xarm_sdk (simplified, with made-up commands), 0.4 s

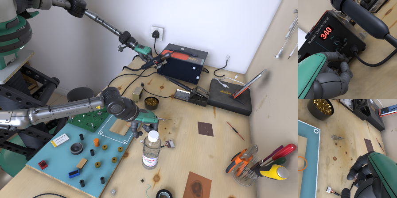R 625 -329 46, 12 -18 -98, 82 57 -1, 8, tips 17 31 106, 18 63 108, 7 43 74, -10 40 66, -21 39 60. L 679 266 12, 41 -3 -91, -80 47 -37, 0, tips 33 -78 95, 29 -110 121, 5 -40 64, -9 -38 59, -22 -37 54. Base. Camera 577 -736 558, 9 76 -64, 100 -6 7
right.set_servo_cartesian([625.0, -329.1, 46.2, -179.7, 12.4, 124.6])
right.set_gripper_position(67)
right.move_thumb(17.3, 30.5, 106.2)
right.move_index(17.7, 63.1, 107.9)
right.move_middle(6.6, 43.1, 73.8)
right.move_ring(-10.1, 40.1, 66.1)
right.move_little(-21.0, 38.7, 59.6)
left.set_servo_cartesian([679.3, 266.3, 12.1, -157.6, 9.8, -116.4])
left.set_gripper_position(0)
left.move_thumb(32.6, -77.7, 94.8)
left.move_index(28.8, -109.8, 121.4)
left.move_middle(5.1, -40.1, 63.7)
left.move_ring(-9.5, -37.7, 58.7)
left.move_little(-21.6, -37.2, 54.2)
base.move(0.0, 0.0, 0.0)

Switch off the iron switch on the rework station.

right.set_servo_cartesian([624.9, -329.1, 46.2, -179.7, 12.3, 124.6])
right.set_gripper_position(72)
right.move_thumb(17.3, 30.4, 106.2)
right.move_index(17.2, 63.7, 107.8)
right.move_middle(6.6, 43.2, 74.0)
right.move_ring(-10.2, 40.0, 66.1)
right.move_little(-20.7, 39.3, 59.5)
left.set_servo_cartesian([683.0, 265.1, 10.3, -157.6, 9.9, -116.3])
left.move_thumb(33.0, -78.0, 95.3)
left.move_index(28.6, -109.4, 121.1)
left.move_middle(5.1, -40.1, 63.6)
left.move_ring(-9.5, -37.7, 58.6)
left.move_little(-21.6, -36.7, 54.6)
base.move(0.1, -0.1, 0.0)
